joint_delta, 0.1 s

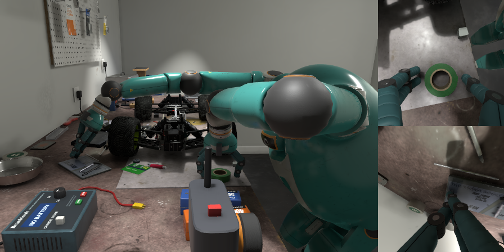R joints 117 31 -89 33 -79 49 62, 817 -75 901, 55 24 -80, -72 62 -31, 0, tips 0 22 143, 12 19 157, -12 23 158. L joints 110 79 -80 138 -77 59 -113, 340 98 881, -8 -37 -93, -97 23 -1, 79, tips 0 49 145, 12 -48 147, -12 -47 146. Torso joints 388. Camera 472 866 1223, -5 -97 -26, -100 5 0

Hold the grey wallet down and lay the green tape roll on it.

R499497500497501501498500t500515490i500488497m500489498 L499499499498502501498483t500488500i500512500m500513500
